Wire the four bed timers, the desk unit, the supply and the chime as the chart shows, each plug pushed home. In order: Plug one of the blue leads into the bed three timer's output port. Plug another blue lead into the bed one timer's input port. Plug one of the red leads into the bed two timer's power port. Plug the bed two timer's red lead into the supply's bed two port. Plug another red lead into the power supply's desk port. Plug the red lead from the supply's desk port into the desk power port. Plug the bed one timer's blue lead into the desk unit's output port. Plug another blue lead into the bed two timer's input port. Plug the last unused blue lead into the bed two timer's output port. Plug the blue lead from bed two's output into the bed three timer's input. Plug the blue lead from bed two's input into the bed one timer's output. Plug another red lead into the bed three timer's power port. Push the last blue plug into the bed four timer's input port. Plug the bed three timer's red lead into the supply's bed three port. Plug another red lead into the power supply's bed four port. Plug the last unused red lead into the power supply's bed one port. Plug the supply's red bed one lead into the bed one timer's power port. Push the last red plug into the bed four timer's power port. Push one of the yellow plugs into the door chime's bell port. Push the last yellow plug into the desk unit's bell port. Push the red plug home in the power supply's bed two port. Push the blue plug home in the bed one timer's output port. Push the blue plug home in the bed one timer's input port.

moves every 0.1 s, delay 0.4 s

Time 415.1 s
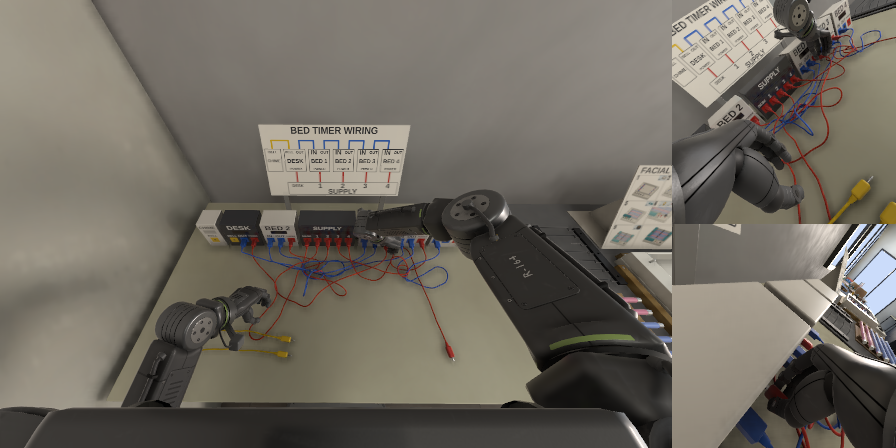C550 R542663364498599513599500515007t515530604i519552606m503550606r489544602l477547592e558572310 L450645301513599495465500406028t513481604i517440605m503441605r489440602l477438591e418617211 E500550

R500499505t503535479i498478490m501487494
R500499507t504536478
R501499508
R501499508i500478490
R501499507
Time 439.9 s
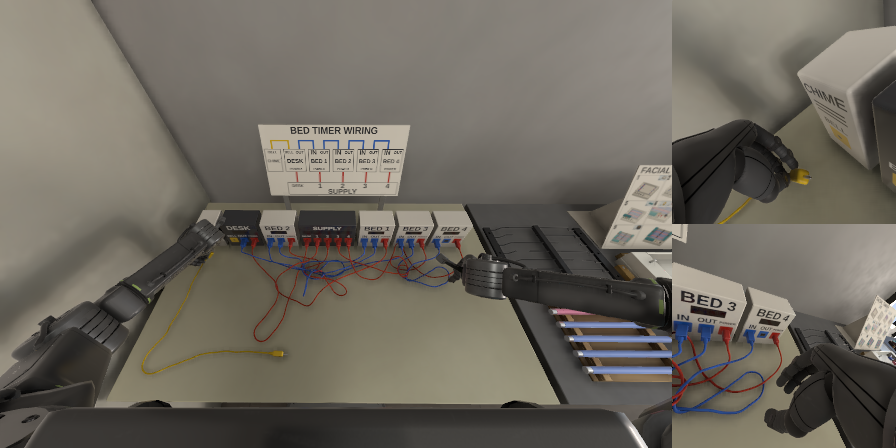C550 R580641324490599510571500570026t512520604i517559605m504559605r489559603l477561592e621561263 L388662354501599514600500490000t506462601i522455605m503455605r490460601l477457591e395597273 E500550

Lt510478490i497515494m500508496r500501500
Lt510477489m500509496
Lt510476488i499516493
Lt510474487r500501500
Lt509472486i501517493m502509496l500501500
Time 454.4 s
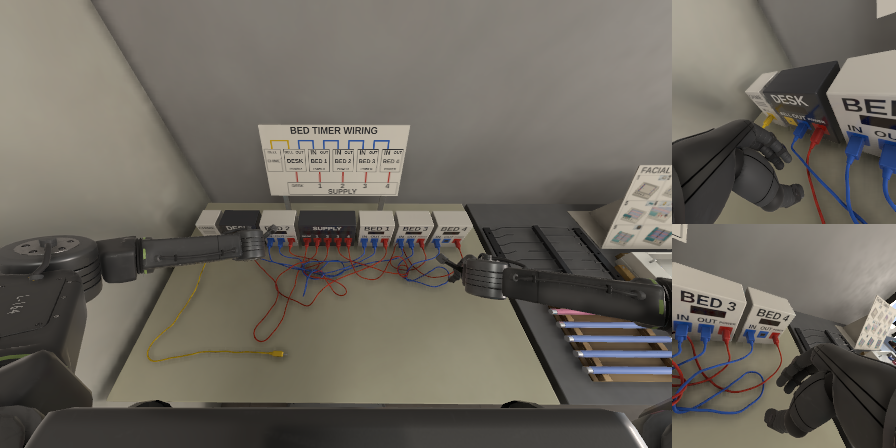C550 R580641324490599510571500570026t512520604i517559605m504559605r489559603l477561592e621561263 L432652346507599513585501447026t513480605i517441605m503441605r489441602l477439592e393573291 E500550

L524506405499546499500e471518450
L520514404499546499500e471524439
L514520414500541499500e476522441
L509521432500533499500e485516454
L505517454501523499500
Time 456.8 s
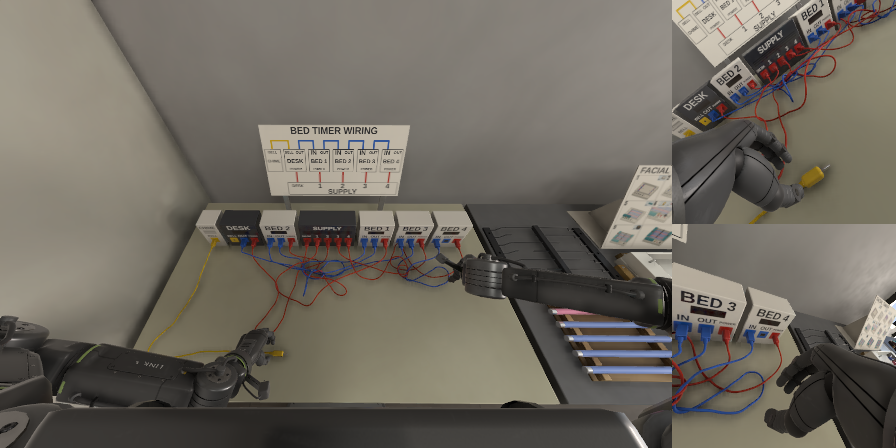C550 R580641324490599510571500570026t512520604i517559605m504559605r489559603l477561592e621561264 L455663282514599499495500400026t513480605i517441605m503441605r489441602l477439592e380583265 E500550

hold
hold
L500501499
hold
hold
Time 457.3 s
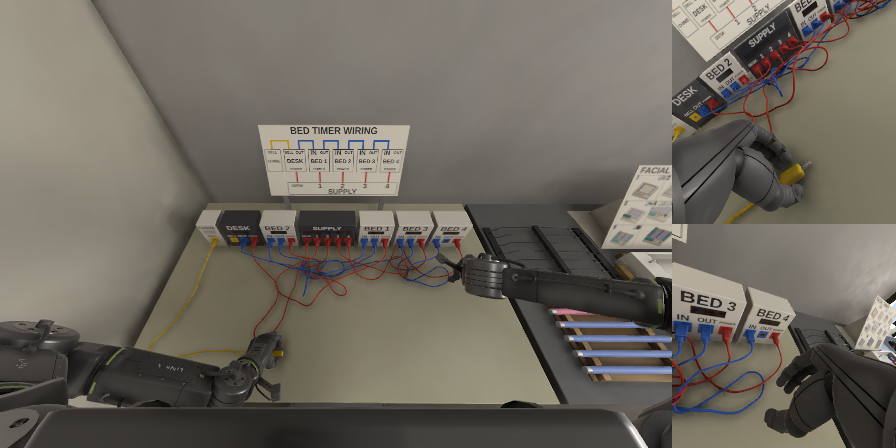C550 R580641324490599510571500570026t512520604i517559605m504559605r489559603l477561592e621561264 L458671282514599499496500400026t513480605i517441605m503441605r489441602l477439592e385590266 E500550

Lt500495500i500504500m500505500r500505500l500505500
hold
Lt500495500i500504500r500505500l500505500
Lt500496500i500504500m500505500r500505500l500505500
Lt500496500i500504500m500505500r500505500l500505500
Lt500495500i500504500m500505500r500505500l500505500
Lt500495500i500504500m500505500r500505500l500506500
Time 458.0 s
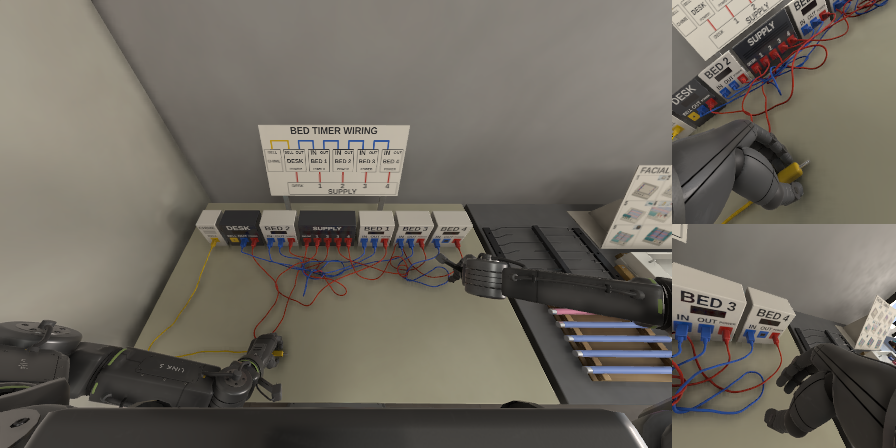C550 R580641324490599510571500570026t512520604i517559605m504559605r489559603l477561592e621561264 L458671282514599499496500400020t513477605i517444605m503444605r489444602l477443592e385591266 E500550

Lt500498499i501500500m500501500r500504500l500504500
Lt501488495i500505498m500503498
Lt502477490i499510496m500506497
Lt503471486i499515494m500508496
Lt502473487m501509496r500501500
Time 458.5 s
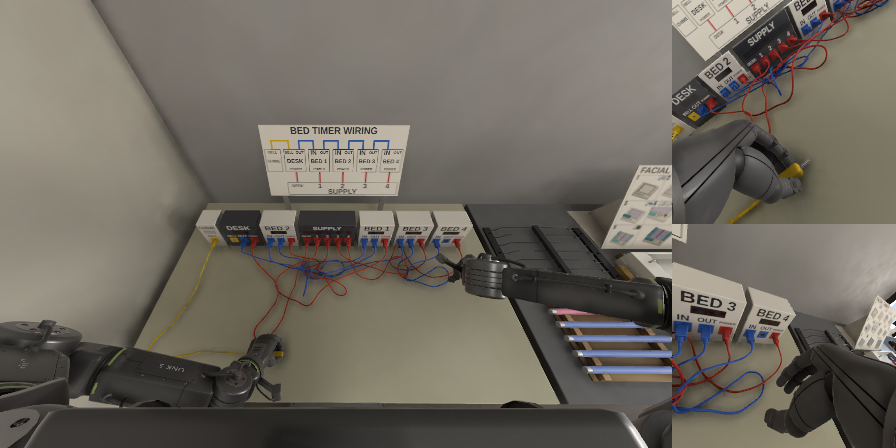C550 R580641324490599510571500570026t512520604i517559605m504559605r489559603l477561592e621561264 L458671282514599499496500400011t513473605i517449605m503449606r489451602l477450592e385591266 E500550

Lt502474488i499516494m501509496
Lt502475488r501505498
hold
hold
hold
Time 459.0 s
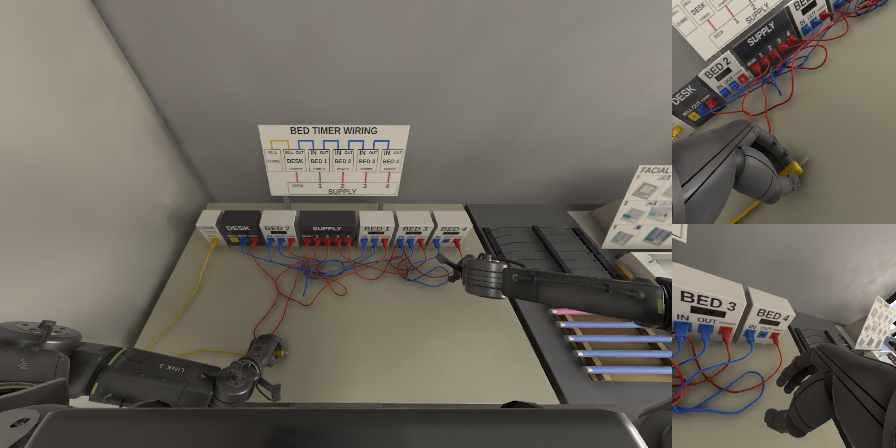C550 R580641324490599510571500570026t512520604i517559605m504559605r489559603l477561592e621561264 L458671282514599499496500400008t514470604i518448605m503449605r489453602l477452592e385591266 E500550

Lt501475488i501517493r500502499
L499496499
L500489499
L498479502500498500500
L494468507500495500500e489483500
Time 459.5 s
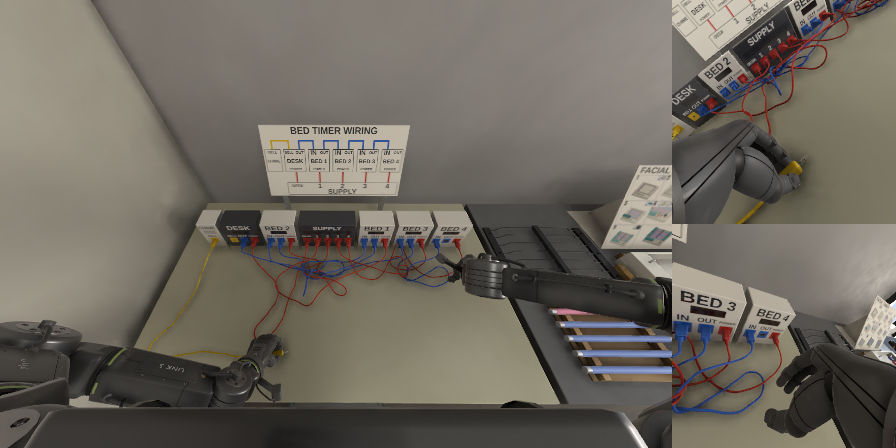C550 R580641324490599510571500570026t512520604i517559605m504559605r489559603l477561592e621561264 L458671282514599499496500400008t515469604i516448605m504450605r490456601l477452592e385591266 E500550

L486463518500488500500e486478500
L476465531500480500500t500475488e486476500
L467475543500473500500e489478501
L460485552500467500500e493482504
L456493558501464500500e497487507
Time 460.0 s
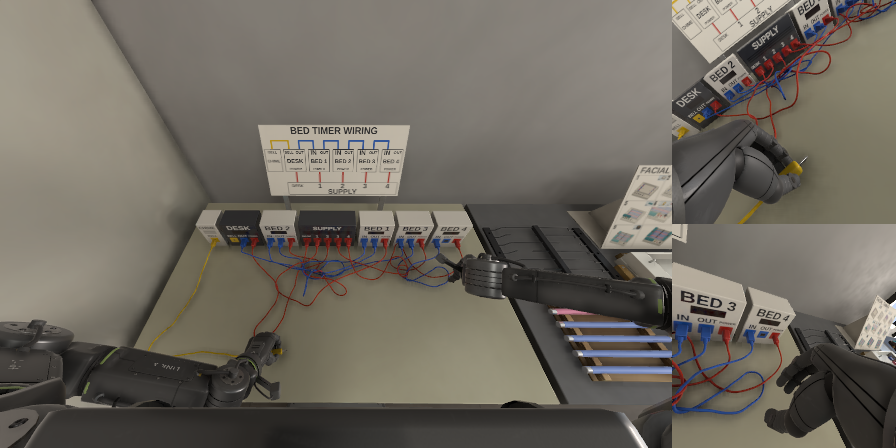C550 R580641324490599510571500570026t512520604i517559605m504559605r489559603l477561592e621561264 L457666282514599499497500400008t514469604i517448605m504450605r490456601l477452592e383588265 E500550

L454497560501462500500e500491510
L454498561501462500500e503494513
L454498561501462500500t499475489e506496516
L454498562500462500500
L454499562500462501500t502473487i500516494l500501500e512497525
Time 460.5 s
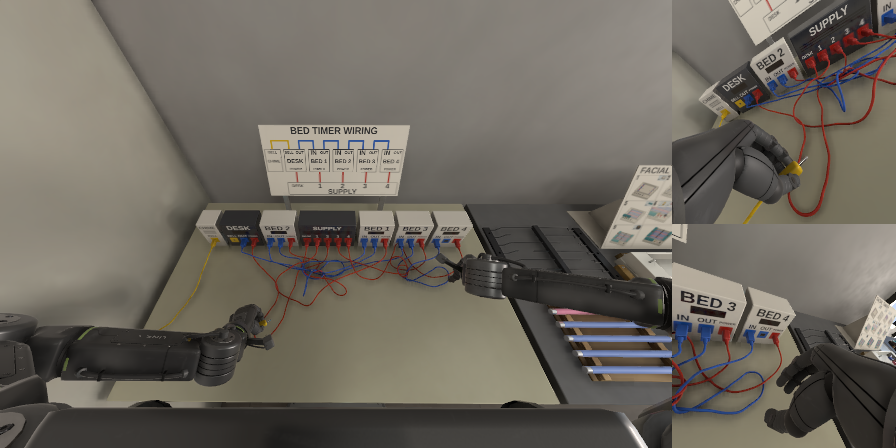C550 R580641324490599510571500570026t512520604i517559605m504559605r489559603l477561592e621561264 L445657299513599504532499405008t514469604i517448605m504450605r490455601l477452592e379580266 E500550

L454499562500461501500e516494532
L455499562501461501500e520493537
L456501560501462500500e523494538
L458506557501464500500e528495540
L464511548500470500500e531495540
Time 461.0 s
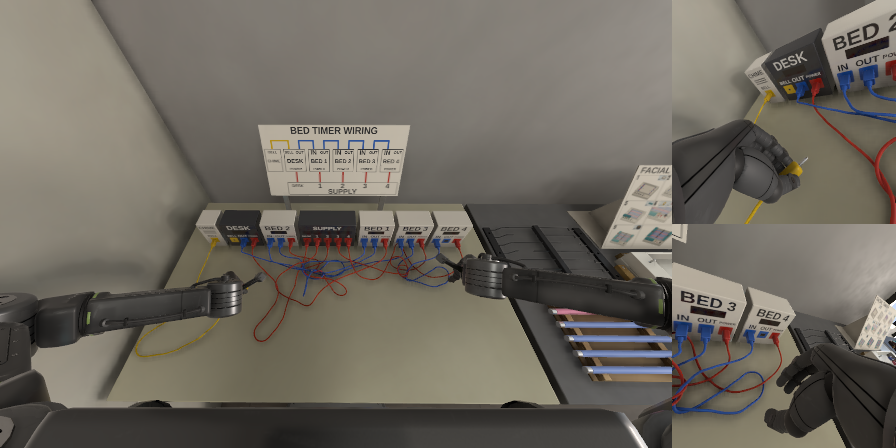C550 R580641324490599510571500570026t512520604i517559605m504559605r489559603l477561592e621561263 L427657324510599510574499433008t514470604i517448605m504450605r490455602l477453592e381578272 E500550

L473513537501477501500e529499532
L482511524501485501500
L490507513
hold
hold
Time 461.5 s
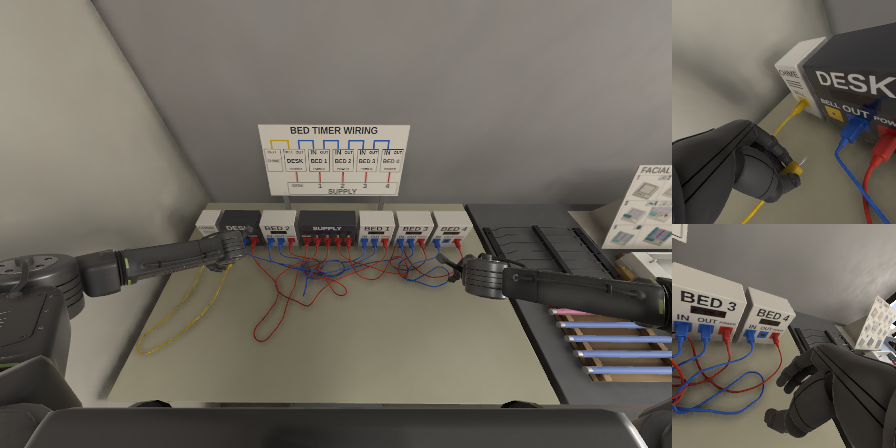C550 R580641324490599510571500570026t512520604i517559605m504559605r489559603l477561592e621561263 L410659347504599513597499477008t515469604i517448605m504450605r490455601l477453592e390576286 E500550

hold
L500500499
hold
L500500502500502500500
L501501508500504500500
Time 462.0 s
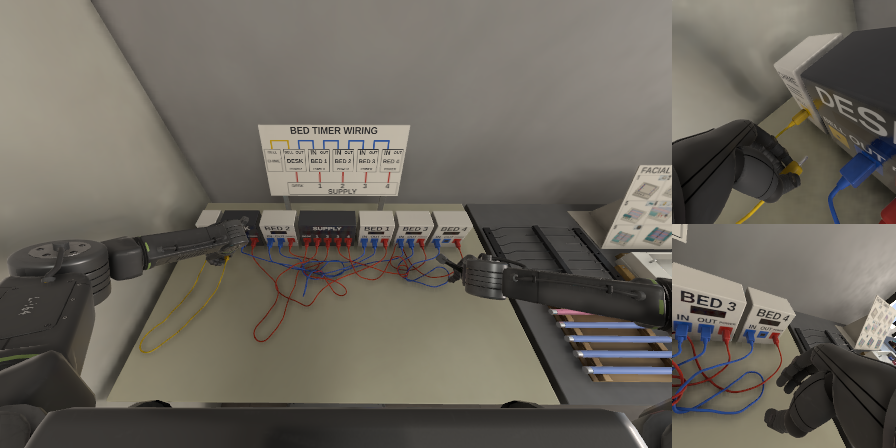C550 R580641324490599510571500570026t512520604i517559605m504559605r489559603l477561592e621561263 L406662353502599514600500490008t515469604i517448605m504450605r490455601l477453592e395576291 E500550

L501502514500506500500
L501503520500507500500
L500502521500506501500
L500501520
L500500516501503500500
L500499512
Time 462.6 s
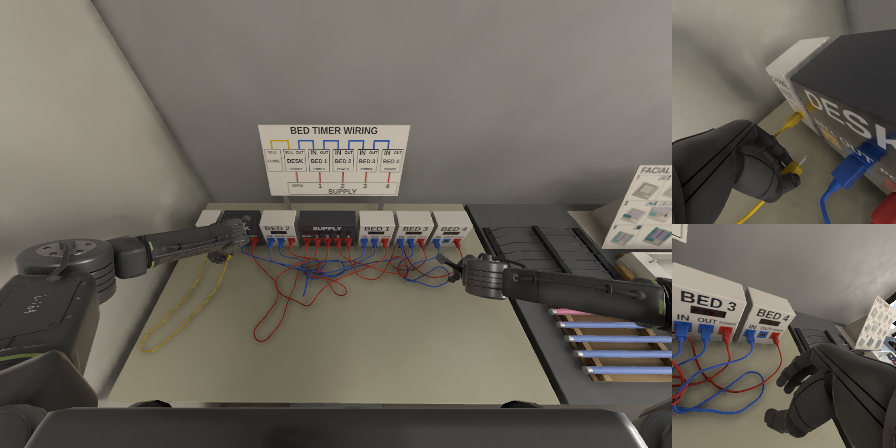C550 R580641324490599510571500570026t512520604i517559605m504559605r489559603l477561592e621561263 L406663356502599514599500486008t515469604i517448605m504450605r490455601l477453592e397577292 E500550

L500499509
L500499507500500500500
L500500505
hold
hold
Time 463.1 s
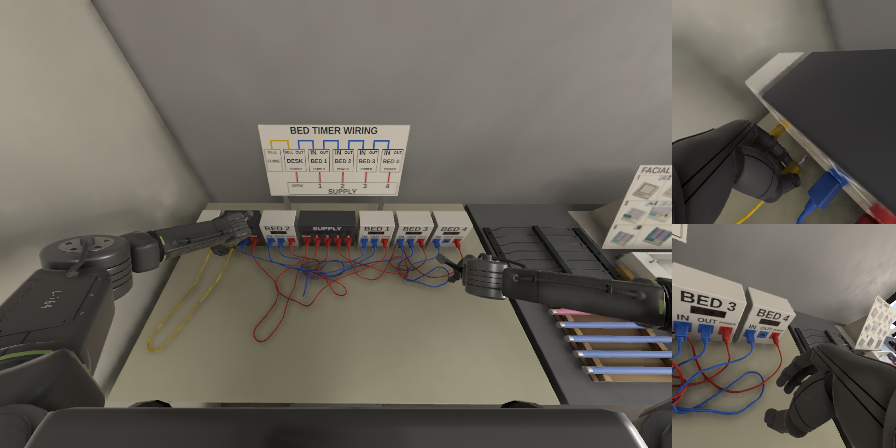C550 R580641324490599510571500570026t512520604i517559605m504559605r489559603l477561592e621561263 L406663363503599514598500481008t515469604i517448605m504450605r490455601l477453592e401578295 E500550

hold
hold
L500499503t503466480i500521491m500512495r501503499l500501500
L500499506t504464478i499522490
L500499509i501523490
L499499510m502512494
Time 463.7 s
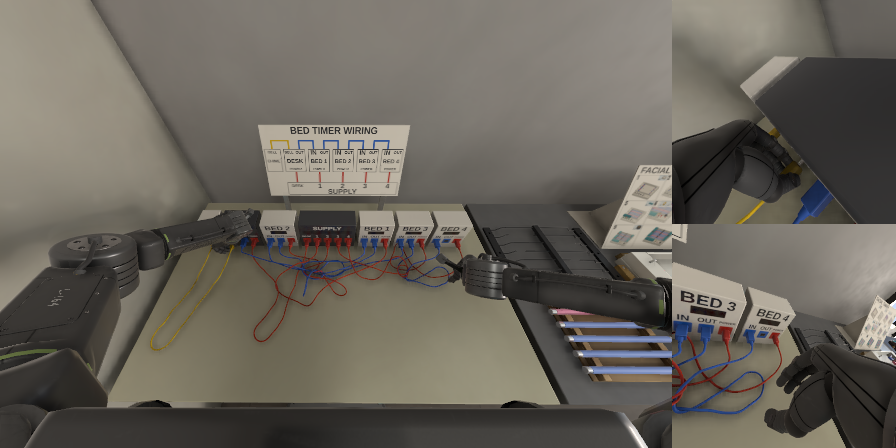C550 R580641324490599510571500570026t512520604i517559605m504559605r489559603l477561592e621561263 L406663365503599514598500481008t515469604i517448605m504450605r490455601l477453592e403579296 E500550

L501499510
L501499508
L501499507
hold
Lt504463477i500523490m500513494r500503498
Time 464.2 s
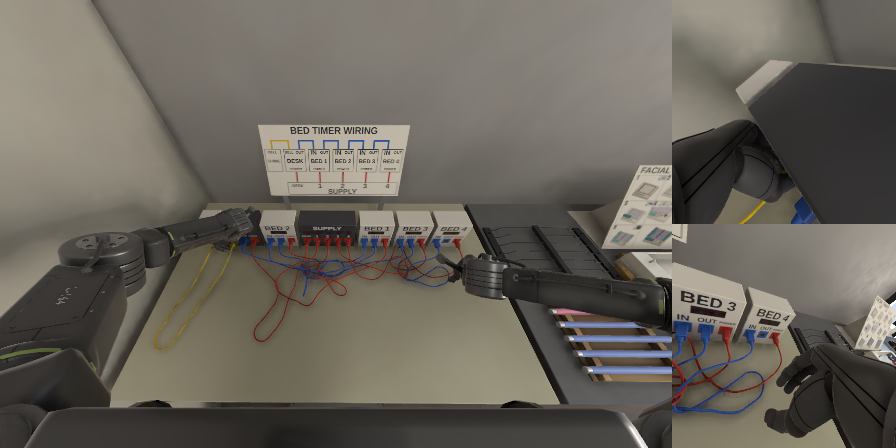C550 R580641324490599510571500570026t512520604i517559605m504559605r489559603l477561592e621561263 L406663368502599513598500481007t515469604i517448605m503450606r490456601l477454592e405579297 E500550

hold
hold
L501500501t505464479r500503499
L501500498t503472486i500517493m500508496r500499500l499497500
L501500497t500494497i501504498m500499498r500492501l499491500
Lt499510500i501495499m500492499r499489501l500488500
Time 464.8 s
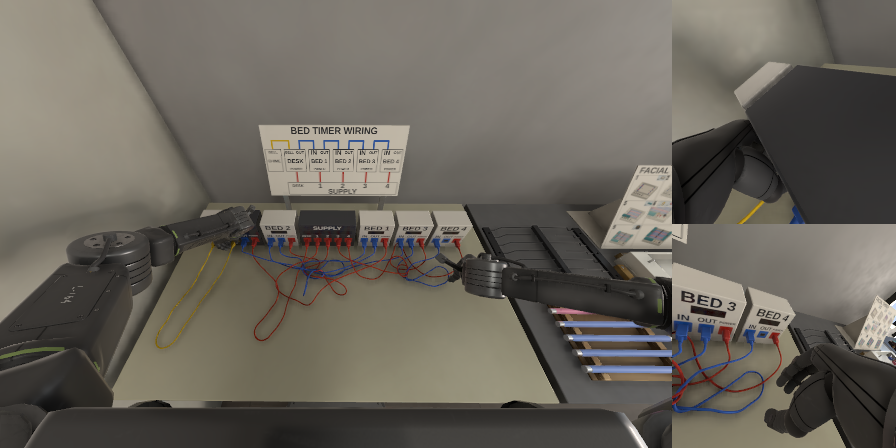C550 R580641325490599510571500570026t512520604i517559605m504559605r489559603l477561592e621561265 L406663369502599513598500481007t513469604i516448606m503450606r490456601l477454592e407580299 E500550

L501499498t499512501i501494500m501492500r500491500
L500497499t499513501i501494500m501492500r500491500l500492500
L500494499t499507500m500497500r500495500l501496500e499494502
L500490498t500503500i502496500
L501484497500501500500
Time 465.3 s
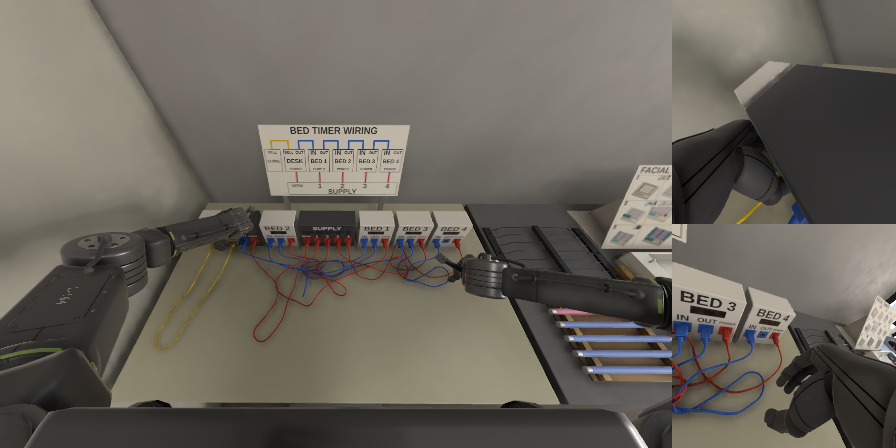C550 R580641324490599510571500570026t512520604i517559605m504559605r489559603l477561592e621561263 L406663368502599513598500481014t513472603i517445605m503446605r489447602l476445592e405580297 E500550

L504478494500503500500
L512468485500508500500
L522459473500513500500t500499500i500501500m500501500e469468487
L534454457500521500500i499502500e465458484
L543456444500527500500e467458482
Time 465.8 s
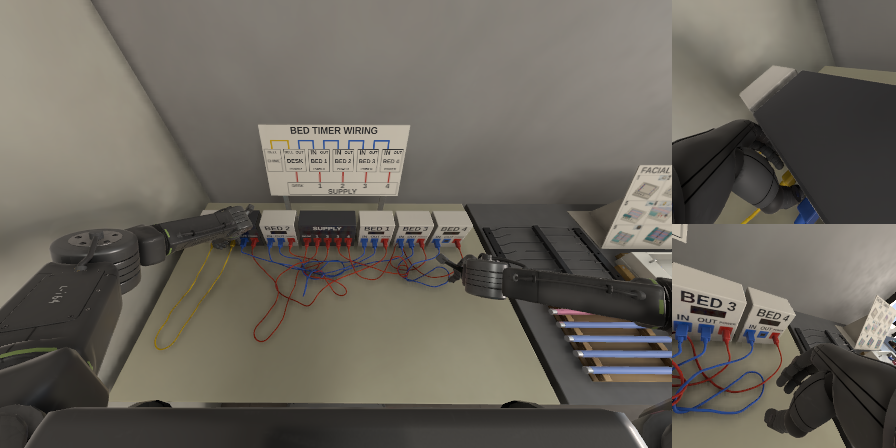C550 R580641324490599510571500570026t512520604i517559605m504559605r489559603l477561592e621561263 L407660367502599514598500481028t513481604i518439605m503441605r489441602l477439592e404577297 E500550

L548468437499529500500i499502500e472468481
L547481438499529499500e479483482
L538491449499524499500e488492488
L528496463499517499500e492496492
L516499477499510499500e497500496
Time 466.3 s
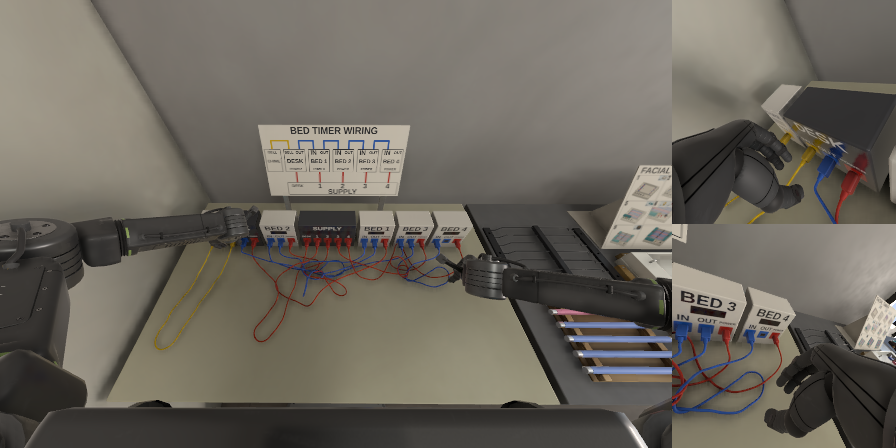C550 R580641324490599510571500570026t512520604i517559605m504559605r489559603l477561592e621561263 L418645355505599514591501458027t513480604i518441605m503442605r489441602l477439592e392565292 E500550

hold
hold
hold
hold
hold
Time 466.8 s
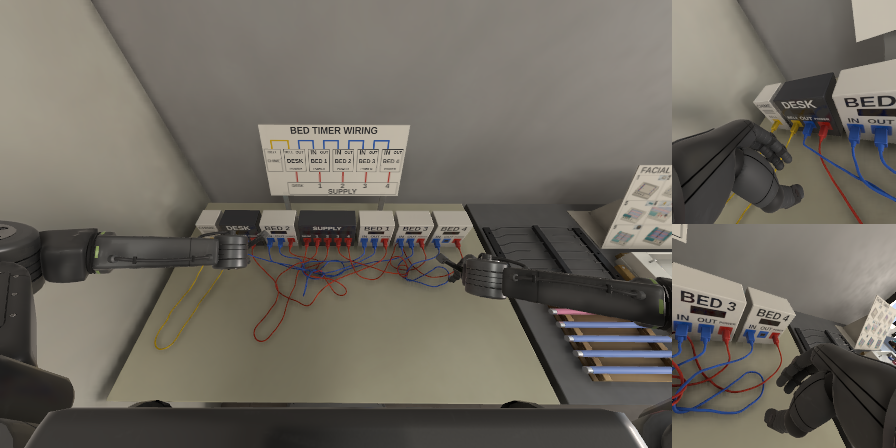C550 R580641324490599510571500570026t512520604i517559605m504559605r489559603l477561592e621561263 L430641338509599511577501436026t513480604i517442605m503442605r489441602l477439592e386561288 E500550

L500499499
hold
hold
L500499499
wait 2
B500498498
B499490492
B497479484
L504498498 B496468476
B495458468
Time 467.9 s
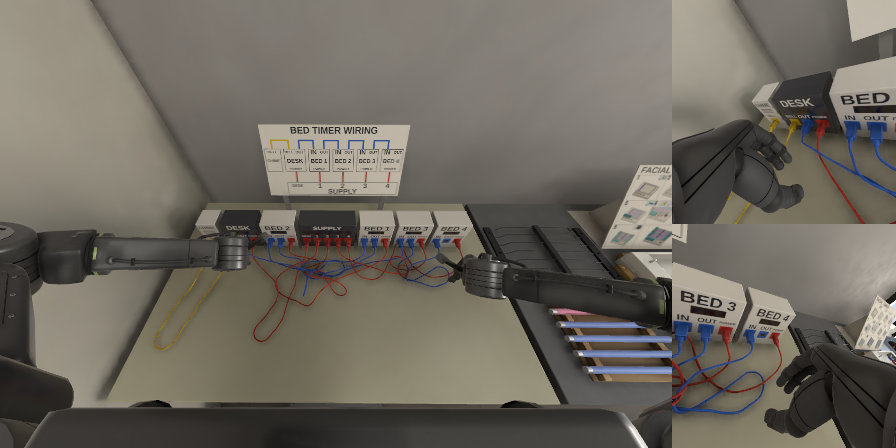C550 R580641324490599510571500570026t512520604i517559605m504559605r489559603l477561592e621561263 L431641338509599511576500435026t513480604i517442605m503442605r489441602l477439592e386561287 E500550

B493450461
B492443456
B491439453
B491437451
B490437451
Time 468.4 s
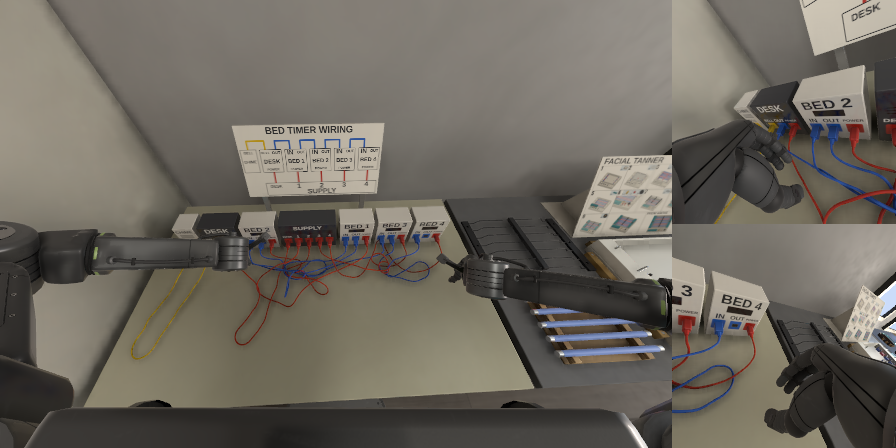C550 R581641324490599510572500570026t512520604i517559605m504559605r489559603l477561592e623561263 L432641337510599511576500435026t513480604i517442605m503442605r489441602l477439592e388561287 E500550

B491439452
B491442455
B492448459
B494455465
B496465472
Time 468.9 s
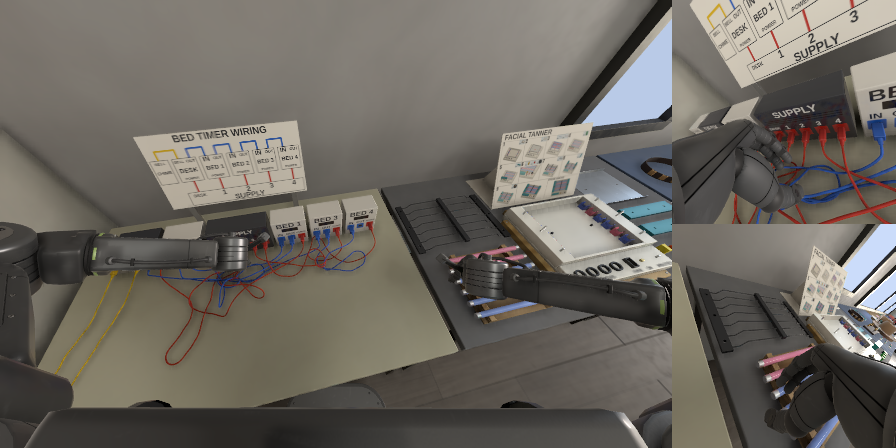C550 R580641323490599510571500570026t512520604i517559605m504559605r489559603l477561592e621561263 L431641337509599511576500435026t513480604i517442605m503442605r489441602l477439592e386561287 E500550

B497475481
B498486489
hold
L497500499
hold
